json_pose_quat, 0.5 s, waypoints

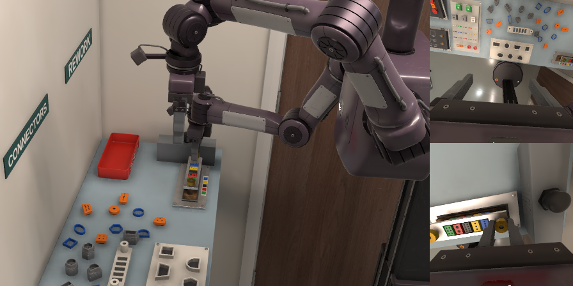R 473 -454 76, 0 0 -100, -14 -99 0, 24. L 507 155 522, 0 0 -100, 0 -100 0, 110. Base. Camera 470 1276 1138, -3 -86 -51, -100 -1 7
{"right": {"position": [0.473, -0.454, 0.076], "rotation": [0.001, -0.997, 0.072, -0.001], "gripper": 0.024}, "left": {"position": [0.507, 0.155, 0.522], "rotation": [0.000, 1.000, -0.001, 0.000], "gripper": 0.110}, "base": [0.000, 0.000, 0.000]}

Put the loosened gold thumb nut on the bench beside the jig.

{"right": {"rotation": [0.002, -0.894, -0.448, 0.000], "gripper": 0.000}, "left": {"position": [0.508, 0.154, 0.522]}}
